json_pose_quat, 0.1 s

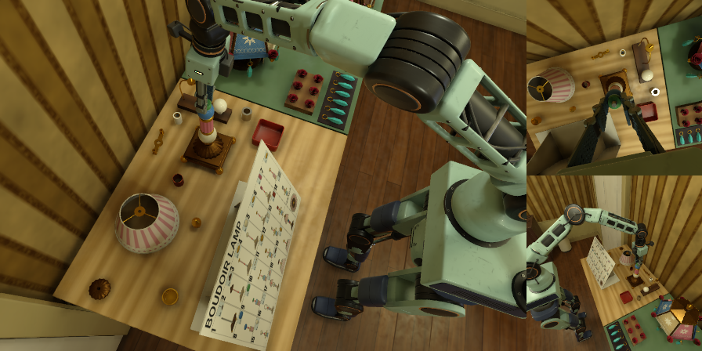R 676 -93 252, 9 0 -100, 0 -100 0, 29. Base. Camera 457 373 929, 3 -43 -90, -95 -30 11
{"arm": {"position": [0.676, -0.093, 0.252], "rotation": [0.002, -0.999, 0.000, -0.046], "gripper": 0.029}, "base": [0.000, 0.000, 0.000]}

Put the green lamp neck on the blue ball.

{"arm": {"position": [0.676, -0.093, 0.253], "gripper": 0.040}}
